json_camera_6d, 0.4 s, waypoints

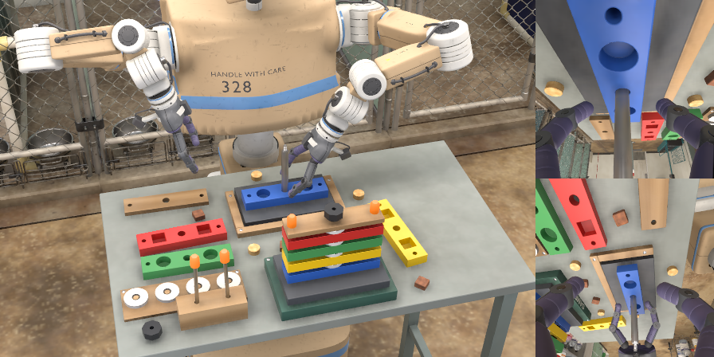R -163 -57 1829, 37 71 60, -1 -64 77, 73, tips 0 -50 146, 0 40 142. L 50 5 1921, -55 71 44, 21 62 -75, 63, tips 0 40 146, 0 -40 147. Base. Camera 2168, -1 -77 -64
{"right": {"position": [-0.163, -0.057, 1.829], "rotation": [-0.931, 0.287, 0.226, -0.009, -0.638, 0.770], "gripper": 0.073, "thumb": [0.000, -0.050, 0.146], "index": [0.000, 0.040, 0.142]}, "left": {"position": [0.050, 0.005, 1.921], "rotation": [0.807, 0.322, 0.495, 0.212, 0.625, -0.751], "gripper": 0.063, "thumb": [0.000, 0.040, 0.146], "index": [0.000, -0.040, 0.147]}, "base": [0.000, 0.000, 0.000]}

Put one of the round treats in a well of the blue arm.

{"right": {"position": [-0.110, -0.085, 1.874], "rotation": [-0.897, 0.441, -0.019, -0.311, -0.602, 0.735], "gripper": 0.050, "thumb": [0.000, -0.035, 0.135], "index": [0.000, 0.029, 0.130]}, "left": {"position": [0.127, -0.007, 1.926], "rotation": [0.900, 0.234, 0.369, 0.147, 0.633, -0.760], "gripper": 0.063, "thumb": [0.000, 0.040, 0.145], "index": [0.000, -0.040, 0.147]}, "base": [0.001, 0.001, 0.000]}
